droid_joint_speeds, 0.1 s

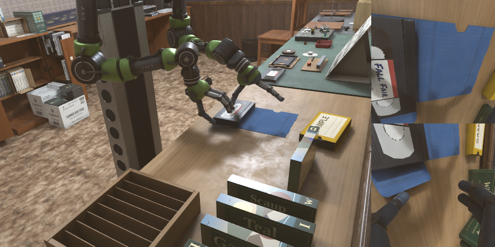R joints -30 -18 118 2 -94 27, 411 -65 71, 70 11 -71, 71 -1 70, 78, tips 0 -48 146, 12 48 147, -12 48 147. L joints -25 -14 110 -31 -48 -141, 468 108 49, 26 2 -96, 96 6 26, 126, tips 0 103 127, 12 -101 129, -12 -101 129. Torso joints 622. Base. Camera 880 -880 541, -54 70 -47, 81 58 -8

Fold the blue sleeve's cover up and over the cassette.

[0.23, -0.06, 0.05, 0.48, 0.16, -0.19, 0.35, 0.000, 0.000, 0.000, 0.000, 0.000, 0.000, 0.000, 0.000, 0.000, 0.00, 0.00, 0.00, 0.00, 0.00, 0.00, 0.00, 0.000, 0.000, 0.000, 0.000, -0.014, 0.002, 0.000, 0.000, 0.000, 0.000, 0.000, 0.000, 0.00]
